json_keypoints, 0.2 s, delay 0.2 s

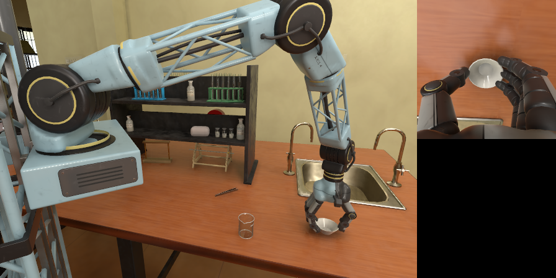R 788 -141 36, 0 0 -100, -71 70 0, 67, tips 0 -49 176, 30 31 178, 0 42 178, -30 34 178. Camera 82 -606 583, 44 85 -29, 89 -46 -2
{"arm": {"points": [787.1, -140.8, 156.4, 818.7, -171.5, 36.6, 756.5, -110.0, 36.3], "thumb": [0.0, -48.7, 175.7], "index": [30.3, 31.2, 178.1], "middle": [0.0, 42.1, 178.2], "ring": [-30.3, 33.6, 178.0]}}

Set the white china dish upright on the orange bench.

{"arm": {"points": [787.6, -140.9, 159.9, 820.3, -172.8, 40.1, 755.8, -109.0, 39.8], "thumb": [0.0, -49.6, 175.6], "index": [30.3, 33.5, 178.2], "middle": [0.0, 44.3, 178.3], "ring": [-30.3, 36.0, 178.2]}}
